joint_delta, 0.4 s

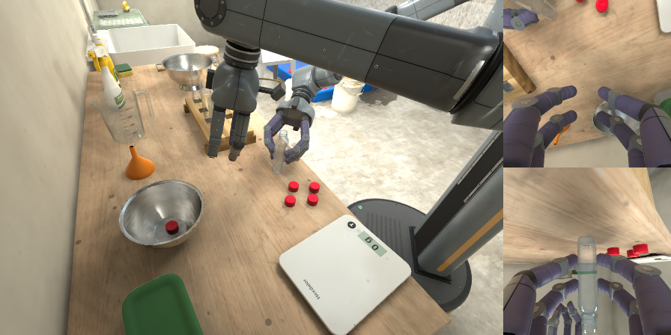R joints 54 16 -85 89 84 -26 -123, 561 308 56, 4 88 -47, -100 5 0, 25, tips 22 -21 175, 22 22 175, -22 22 175, -22 -22 175. L joints 48 68 -42 86 -112 86 124, 657 465 166, 19 9 -98, -40 92 1, 32, tips 22 25 176, 22 -26 176, -22 -26 176, -22 25 176. Torso joints 689. Camera 454 852 490, 25 -70 -67, -94 -35 2

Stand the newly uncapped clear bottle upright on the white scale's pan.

R500500500500498500502485t500517493i499478492m499478492r499523490 L489509501647523551596501t500500500i500500500m500500500r500500500
